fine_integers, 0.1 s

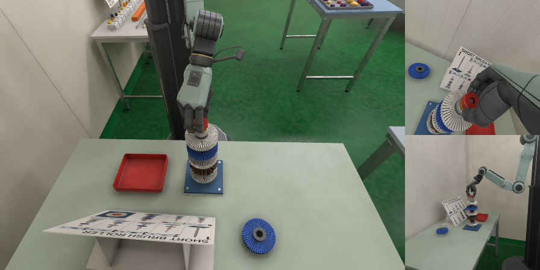R 491 -261 335, -1 0 -100, 54 -84 -1, 38, tips 20 27 148, 31 83 150, 8 85 150, -13 49 70. Base. Camera 867 -500 783, -55 36 -75, 58 81 -4
49133,-26091,33460,-30085,-8900,71,3760,2020,2727,14835,3086,8322,14991,770,8473,14955,-1323,4919,7041,0,0,0

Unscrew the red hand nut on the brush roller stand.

49151,-26094,33451,-28453,-13255,-55,2247,2021,4428,14535,2994,7304,14791,770,7673,14755,-1322,4966,6843,-10,0,-5
